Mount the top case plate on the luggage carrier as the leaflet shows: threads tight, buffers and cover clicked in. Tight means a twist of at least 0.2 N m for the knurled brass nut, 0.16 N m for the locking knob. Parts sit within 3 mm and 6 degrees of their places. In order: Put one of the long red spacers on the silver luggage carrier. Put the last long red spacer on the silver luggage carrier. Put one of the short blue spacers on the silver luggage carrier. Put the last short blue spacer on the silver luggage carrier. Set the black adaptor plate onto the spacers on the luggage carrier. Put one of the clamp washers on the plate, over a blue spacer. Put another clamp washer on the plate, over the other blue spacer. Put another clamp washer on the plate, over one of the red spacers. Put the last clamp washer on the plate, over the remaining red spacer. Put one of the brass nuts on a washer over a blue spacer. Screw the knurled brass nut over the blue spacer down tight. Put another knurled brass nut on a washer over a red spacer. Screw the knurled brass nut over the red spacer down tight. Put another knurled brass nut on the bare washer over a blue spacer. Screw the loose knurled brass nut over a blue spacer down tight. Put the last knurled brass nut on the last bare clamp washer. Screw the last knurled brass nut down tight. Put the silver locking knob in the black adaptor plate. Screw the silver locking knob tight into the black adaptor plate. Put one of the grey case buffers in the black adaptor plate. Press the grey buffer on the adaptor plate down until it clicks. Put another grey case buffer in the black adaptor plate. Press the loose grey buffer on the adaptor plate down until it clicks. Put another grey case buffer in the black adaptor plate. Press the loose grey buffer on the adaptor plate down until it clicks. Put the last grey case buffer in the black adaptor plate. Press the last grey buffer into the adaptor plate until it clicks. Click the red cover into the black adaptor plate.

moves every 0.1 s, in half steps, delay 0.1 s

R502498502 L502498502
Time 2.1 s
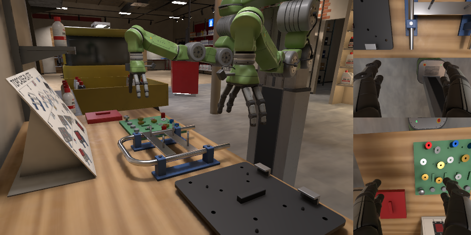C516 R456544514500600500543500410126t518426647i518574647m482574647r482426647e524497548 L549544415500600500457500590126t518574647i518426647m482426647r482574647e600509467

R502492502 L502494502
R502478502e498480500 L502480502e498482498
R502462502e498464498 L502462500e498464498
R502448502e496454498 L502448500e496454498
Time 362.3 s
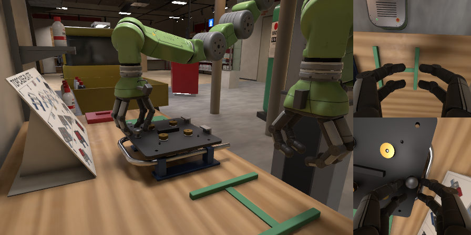C516 R470552407500600500425500433035t518474647i518524647m482521646r482480646e530494457 L561547347500600500547500412024t518520631i518480631m482480631r482520630e613511399

R499452514t500503500
R492454535
R484470561
R481486574
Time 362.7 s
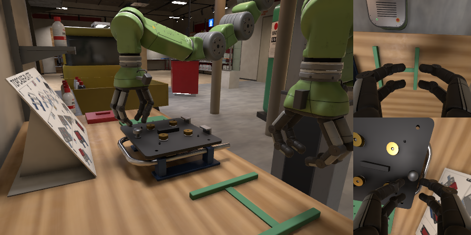C516 R469544411500600500425500433030t518477647i518523647m482523646r482477647e529495460 L561547347500600500547500412024t518520631i518480631m482480631r482520630e613511399

R479494574
R487498549
hold
R502500502
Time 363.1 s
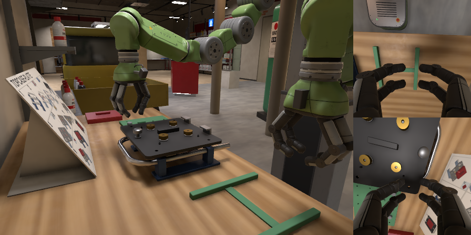C516 R466543423500600499425499433030t518477647i518523647m482523646r482477647e529497465 L561547347500600500547500412024t518520631i518480631m482480631r482520630e613511399

hold
Rt500499500m500501500
Rt500492502i500507502m500508502r500492502
Rt500477504i500523504m500524504r500476504
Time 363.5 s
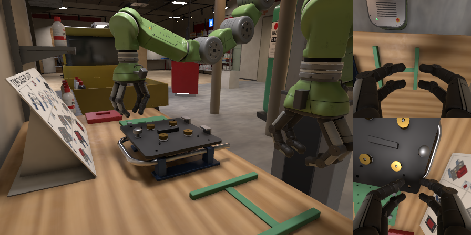C516 R466543423500600500425500433030t518477647i518523647m482523646r482477647e529497465 L561547347500600500547500412024t518520631i518480631m482480631r482520630e613511399

Rt500462502i500540502m500540502r500460502
Rt500462499i500542498m500542498r500458498
Rt500470496i500530496m500530496r500470496
Rt500485496r500485496
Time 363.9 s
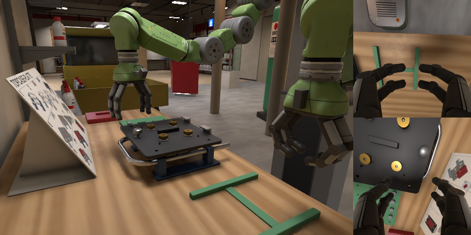C516 R466543423500600500425500433102t518441650i518559650m482559650r482441650e529497465 L561547347500600500547500412024t518520631i518480631m482480631r482520630e613511399

Rt500494498
hold
hold
R498502516500498500500t500506500i500498500m500497500r500503500
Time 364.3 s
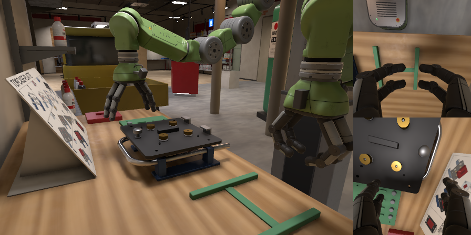C516 R466543423500600500425500433126t518426646i518574647m482574647r482426647e529497465 L561547347500600500547500412024t518520631i518480631m482480631r482520630e613511399

R493506527500496500500t500512500i500492500m500492500r500508500
R490510535500496500500t500512500i500489500m500489500r500512500
R490510539500494500500t500510500i500490500m500489500r500511500
R490512545500492500500t500506500i500490499m500490499r500511500
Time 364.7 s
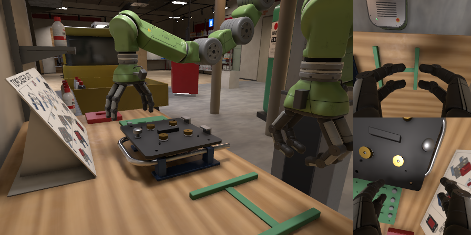C516 R464545428500600500427500431110t518438647i518564647m482564647r482436647e529499468 L561547347500600500547500412024t518520631i518480631m482480631r482520630e613511399

R487514553500492500500t500505500i500490500m500490500r500511500
R484516557500492500500t500504500i500490500m500489500r500511500
R484516557500490500500t500505500i500489500m500488500r500511500
R484518557500490500500t500507500i500489499m500489498r500511496
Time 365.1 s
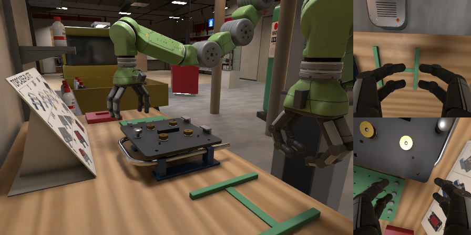C516 R461548439500600500432500427092t518445647i518552647m482551647r482449647e528501474 L561547347500600500547500412024t518520631i518480631m482480631r482520630e613511399

R484516557500490500500t500508500i500489494m500489492r500512491
R486518557500492500500t500508500i500488488m500488486r500512486
R486518557500492502500t500508496i500488485m500488486r500511487
R484516557500490502500t500508493i500490489m500489491r500510492
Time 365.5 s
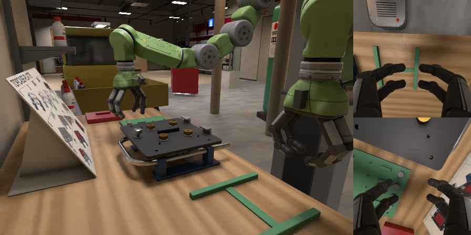C516 R458552449501600500436500423070t518453647i518538641m482537640r482464638e528503478 L561547347500600500547500412024t518520631i518480631m482480631r482520630e613511399

R485516555500490500500t500509489i500490494m500490496r500510497
R486516557500490500500t500512487i500491498m500494499r500506499
R484516557502490500500t500511491i500495500m500495500r500505500
R484516557502490500500t500508495i500496500m500497500
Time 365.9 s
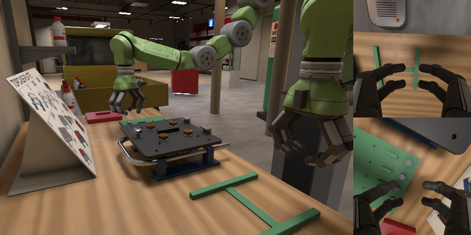C516 R454556461500600499442500419044t518466636i518526630m482525631r482475631e527504484 L561547347500600500547500412024t518520631i518480631m482480631r482520630e613511399

R485518555500492500500t500506499
R487518555500492502500t500505500
R485516555500490502500t500505500i500501500
R487514555500490500500t500503500i500500501
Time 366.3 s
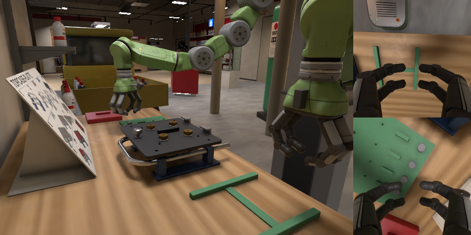C516 R450560474500600500448500414030t518476631i518522630m482522631r482478631e526504490 L561547347500600500547500412024t518520631i518480631m482480631r482520630e613511399

R487514553500492500500i500500501
R489514547502494500500i500499500
R490510537502494502500
R493508531500496502500
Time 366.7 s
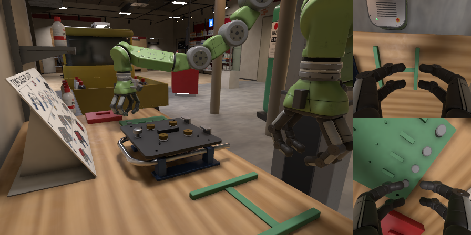C516 R447563484501600500453500412028t518478631i518522631m482522631r482478631e524504494 L561547347500600500547500412024t518520631i518480631m482480631r482520630e613511399

R495508528
R496502518500498500500
hold
hold
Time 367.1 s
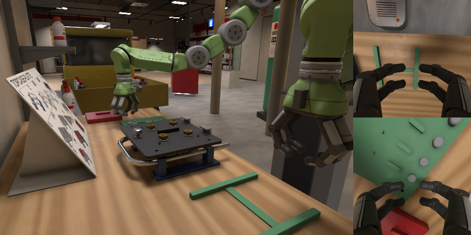C516 R446565489500600500455500411028t518478631i518522631m482522631r482478631e523503496 L561547347500600500547500412024t518520631i518480631m482480631r482520630e613511399

hold
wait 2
R504500498
hold
hold
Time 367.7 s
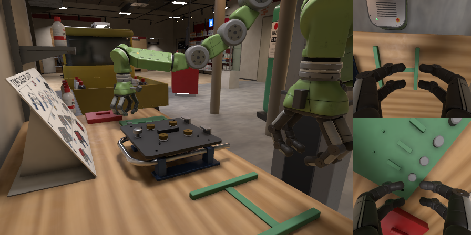C516 R446565489500600500455500411028t518478631i518522631m482522631r482478631e523503496 L561547347500600500547500412024t518520631i518480631m482480631r482520630e613511399

hold
R502516498
R502534498
R502540500
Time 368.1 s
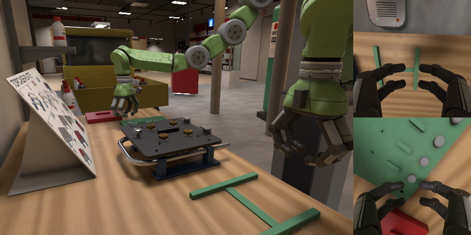C516 R446569488501600500455500411028t518478631i518522631m482522631r482478631e523503495 L561547347500600500547500412024t518520631i518480631m482480631r482520630e613511399

R500536500
R502530500
R504522500
R504512500
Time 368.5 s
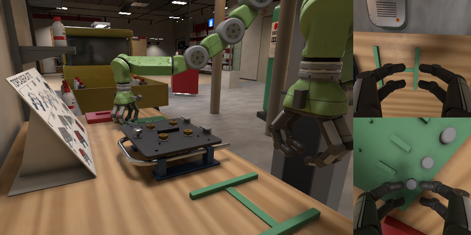C516 R446575488501600500455500411028t518478631i518522631m482522631r482478631e522503495 L561547347500600500547500412024t518520631i518480631m482480631r482520630e613511399

hold
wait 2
Rt500502500i500497500m500497500r500503500
Rt500508500i500492500m500492500r500508500
Rt500502500i500497500m500497500r500503500
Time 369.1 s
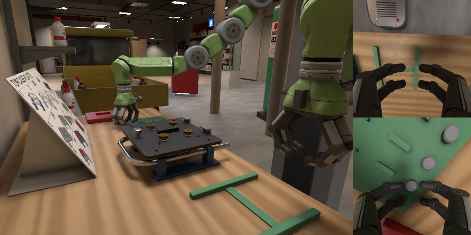C516 R446576488500600500455500411027t518479631i518521630m482522631r482478630e522504495 L561547347500600500547500412024t518520631i518480631m482480631r482520630e613511399

Rt500501499i500497498m500496498r500503498
Rt500502498i500495497m500494496r500504497
Rt500504498i500493497m500493496r500506497
R504494500i500494498
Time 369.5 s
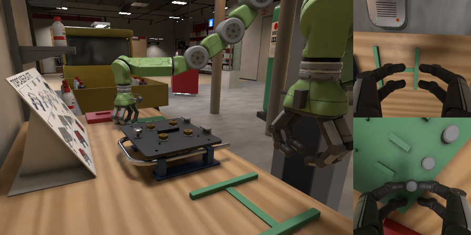C516 R446576488500600500455500411018t518482629i518517629m482518630r482485628e522504495 L561547347500600500547500412024t518520631i518480631m482480631r482520630e613511399

R507478493t500505499i500494498m500492497r500504499
R512458477i500493498m500493498r500503500
R521450446i500494498m500497500
R532450421t500506498i500493497m500498500
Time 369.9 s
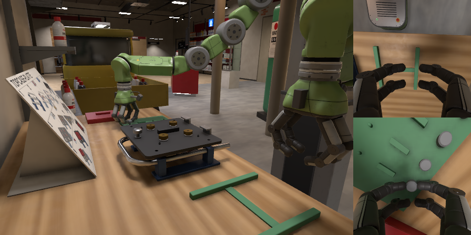C516 R447572486500600500455500411017t518483630i518516630m482511627r482489627e524504494 L561547347500600500547500412024t518520631i518480631m482480631r482520630e613511399

R537452407
R537454407t500507497i500490497m500497500r500503500
R535454407
R537454407
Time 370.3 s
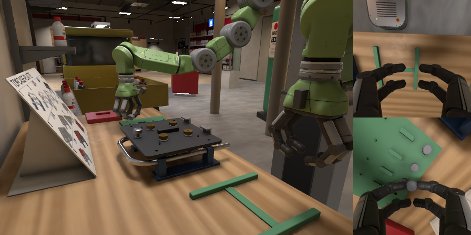C516 R453563469499600500455500411017t518484631i518516630m482509627r482491627e528506487 L561547347500600500547500412024t518520631i518480631m482480631r482520630e613511399

R537452407
R537454407
R538458403
R540464399t500505498i500493497m500502501r500498501
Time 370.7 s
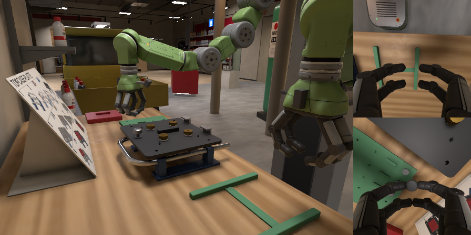C516 R461552446500600500455500411017t518484631i518516631m482507627r482493627e531504476 L561547347500600500547500412024t518520631i518480631m482480631r482520630e613511399

R542472396t500504498i500495497m500504501r500496501
R543478392
R545486388m500503501r500497501
R546494384i500493497r500499500
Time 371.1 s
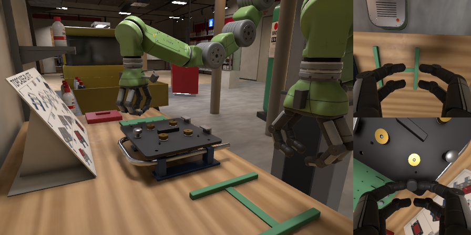C516 R469547427500600500455500411017t518484631i518517631m482510628r482490628e532501468 L561547347500600500547500412024t518520631i518480631m482480631r482520630e613511399

R548500384m500499500r500501500
R547508386t500505497i500492496m500498499r500502499
R545520392i500491496m500497499
R540530399t500506497i500490495r500503498
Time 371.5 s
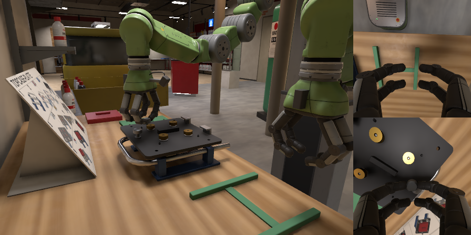C516 R479548399500600501455501411017t518484631i518517631m482510628r482490628e534492451 L561547347500600500547500412024t518520631i518480631m482480631r482520630e613511399

R532536419t500507497i500489495m500497498
R524536440m500498499
R513524469r500501500
hold
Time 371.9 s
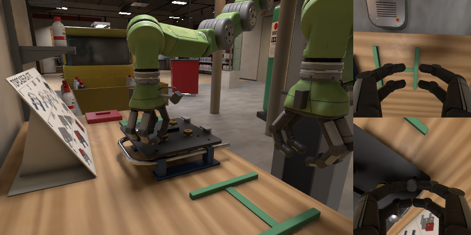C516 R485556383501600501455501411017t518484631i518516631m482508627r482492627e533481441 L561547347500600500547500412024t518520631i518480631m482480631r482520630e613511399

hold
Rt500505498i500492497m500502501r500498501
Rt500503498i500495498m500504502r500496502
hold
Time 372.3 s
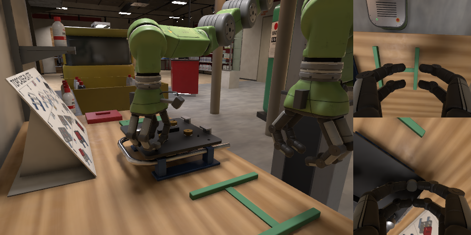C516 R485556382500600500455500411017t518484631i518516631m482508627r482492627e534482441 L561547347500600500547500412024t518520631i518480631m482480631r482520630e613511399

R502498504
R501498506
R501498508
hold
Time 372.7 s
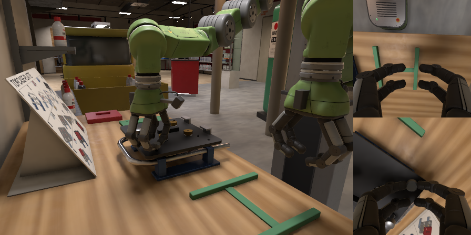C516 R485556382500600500455500411017t518483631i518517631m482511629r482489629e534482442 L561547347500600500547500412024t518520631i518480631m482480631r482520630e613511399

hold
hold
R504500502
R504504502
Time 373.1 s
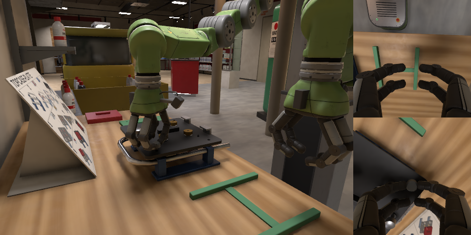C516 R485556382500600500455500411017t518483631i518517631m482511629r482489629e534483442 L561547347500600500547500412024t518520631i518480631m482480631r482520630e613511399

R504510504
R504512504
R501508506
R502500504
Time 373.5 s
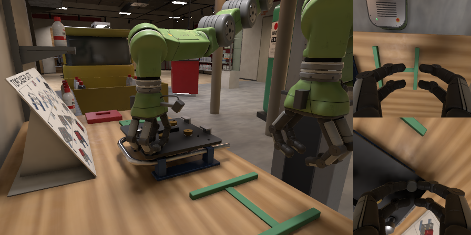C516 R485559383500600500455500411017t518483631i518517631m482511629r482489629e533482442 L561547347500600500547500412024t518520631i518480631m482480631r482520630e613511399

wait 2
Rt500502499i500497499
Rt500501500i500499500
Rt500499500i500501500m500501500r500499500
Rt500498500i500502500m500502500r500498500
Rt500498500i500503500m500503500r500497500
Rt500497500i500503500m500504500r500496500
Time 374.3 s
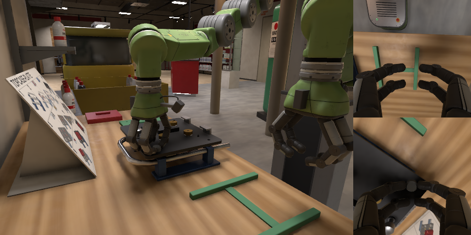C516 R485559382500600500455500411020t518482631i518518631m482512629r482488629e533482442 L561547347500600500547500412024t518520631i518480631m482480631r482520630e613511399

Rt500497499i500503500m500504500r500496500
Rt500498500i500501500m500505501r500496501
Rt500500499r500496501
Rt500501500m500503501r500497501
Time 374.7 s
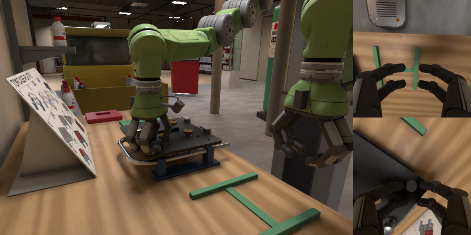C516 R485559382500600500455500411027t518478631i518521631m482517629r482483629e533482442 L561547347500600500547500412024t518520631i518480631m482480631r482520630e613511399

R502494504i500499499m500502501r500498501
R502490504t500501500
R502486504
R501482506
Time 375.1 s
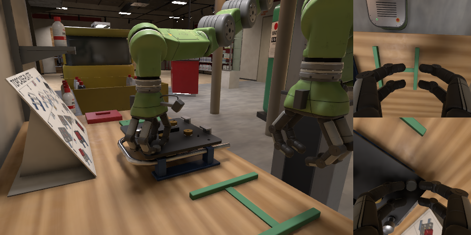C516 R485558382500600500455500411025t518479630i518520630m482519630r482481630e534483442 L561547347500600500547500412024t518520631i518480631m482480631r482520630e613511399

R501484506
hold
hold
hold
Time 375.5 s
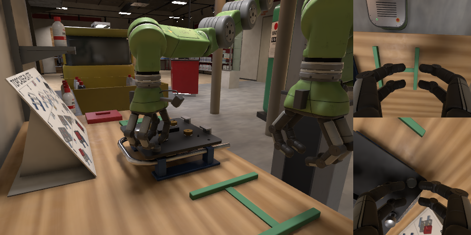C516 R485555383500600500455500411024t518480630i518520630m482520630r482481630e534483442 L561547347500600500547500412024t518520631i518480631m482480631r482520630e613511399

Rt500505500i500495500m500495500r500505500
hold
Rt500505500i500495500m500495500
Rt500503500i500495500m500495500r500505500
Rt500503500i500495500m500495500r500505500
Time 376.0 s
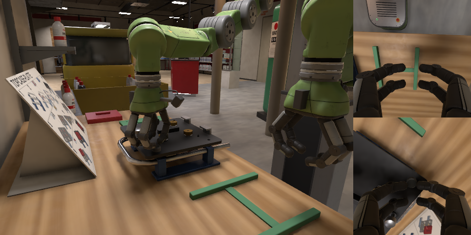C516 R485555383500600500455500411015t518485630i518516630m482515630r482485630e534483442 L561547347500600500547500412024t518520631i518480631m482480631r482520630e613511399

Rt500503500i500495500m500495500r500505500
Rt500503500i500495500m500495500r500505500
Rt500504500i500495500m500495500r500505500
Rt500504500i500495500m500495500r500505500
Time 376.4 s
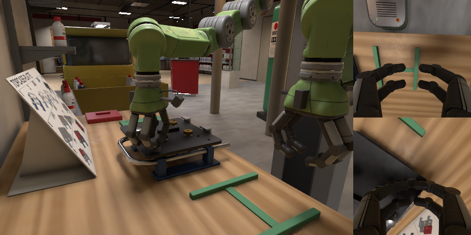C516 R485555383500600500455500411005t518489630i518509630m482509631r482491630e534483442 L561547347500600500547500412024t518520631i518480631m482480631r482520630e613511399

Rt500504500i500495500m500496500r500504500
Rt500504500i500497500
Rt500502500i500499500m500499499r500501499
Rt500502498i500496497m500495497r500505497
R502500504t500502498i500495497
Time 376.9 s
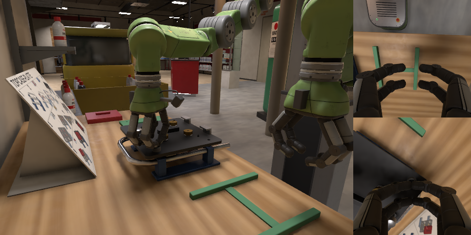C516 R485555383500600500455500411000t518493631i518506631m482506631r482493631e534483442 L561547347500600500547500412024t518520631i518480631m482480631r482520630e613511399

R502504504
R502510504m500495498
R502512504
R503518506t500504498i500493497m500492496r500508496
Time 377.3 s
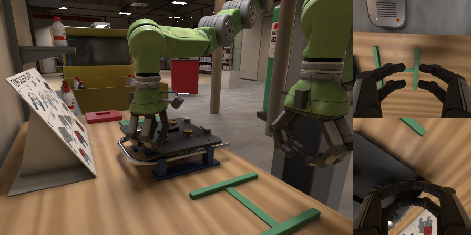C516 R485556382500600500455500411000t518493630i518504630m482506631r482494631e533482442 L561547347500600500547500412024t518520631i518480631m482480631r482520630e613511399

R503524506t500507497i500490495m500488493r500512493
R503526506
R503526506
hold
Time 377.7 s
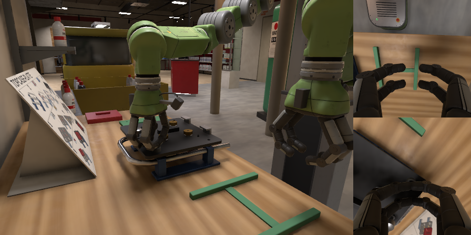C516 R485557382500600499455499411000t518493628i518504628m482505631r482494631e532480441 L562547347500600500547500412024t518520631i518480631m482480631r482520630e612511398

hold
R503498508m500489493
R500474518t500501500i500497499m500495496r500505496
R485460549t500491502i500509501m500507499r500493499
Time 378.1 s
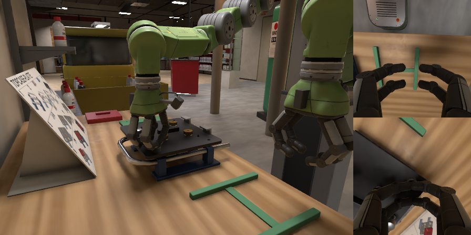C516 R485555383501600500455500411000t518493630i518504630m482506631r482494631e533484443 L561548347500600500547500412024t518520631i518480631m482480631r482520630e612511398

R474456584t500486502i500517501m500515500r500485500
R469470611t500487502i500517501m500516500r500485500
R464482621r500489501
R460492623t500497499m500505500
